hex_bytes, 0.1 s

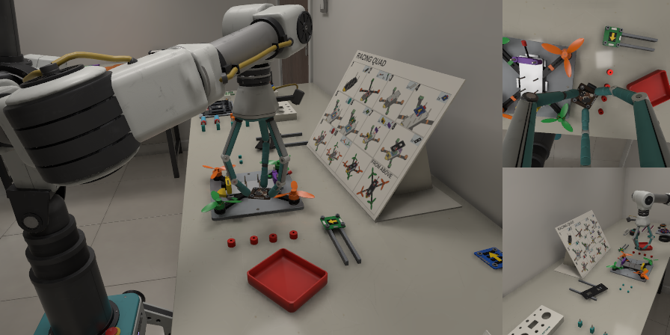R -7 345 641, -1 100 -5, -26 -5 -97, 38, tips 0 -23 198, 23 12 199, -24 12 199. Base. Camera 428, -3 42 91, 100 8 0

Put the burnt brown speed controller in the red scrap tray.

8868E381E7EB8038C4DDA800800800800800800800800800800800800
